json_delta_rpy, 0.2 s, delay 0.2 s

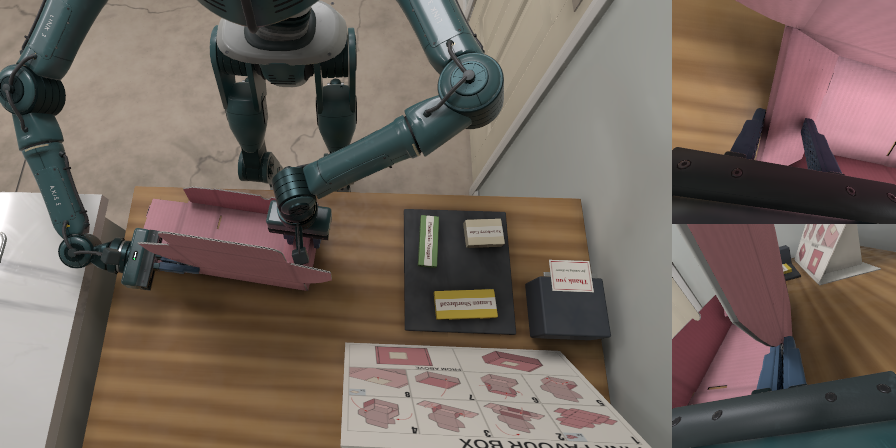R 535 -126 66, 5 97 -25, 100 -5 1, 3. L 471 89 65, 9 -1 -100, -10 -99 0, 43. Base. Camera 724 187 920, -32 -4 -95, -5 100 -3

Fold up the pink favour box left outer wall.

{"right": {"grip": 0.00}, "left": {"position": {"x": 2.6, "y": -0.4, "z": -3.0}, "rotation": {"roll": 0.2, "pitch": -1.0, "yaw": -0.1}, "grip": 0.38}}
